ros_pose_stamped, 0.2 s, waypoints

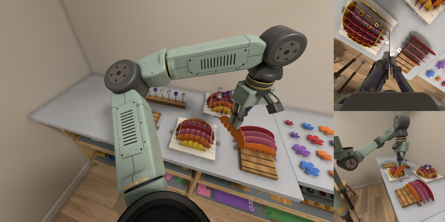R 525 -263 172, 0 0 -100, 24 -97 0, 1. Base. Camera 238 -5 514, 72 -4 -70, -6 -100 0
pose: {position: {x: 0.5246, y: -0.2634, z: 0.1721}, orientation: {x: 0.993, y: 0.122, z: -0.001, w: 0.001}}
gripper: {position: 0.0014}
base: {forward: 0.0000, left: 0.0000, turn_left: 0.000}

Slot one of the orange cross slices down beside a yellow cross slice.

pose: {position: {x: 0.5347, y: -0.2450, z: 0.1721}, orientation: {x: 0.999, y: 0.044, z: -0.001, w: 0.001}}
gripper: {position: 0.0005}
base: {forward: 0.0000, left: 0.0001, turn_left: 0.000}
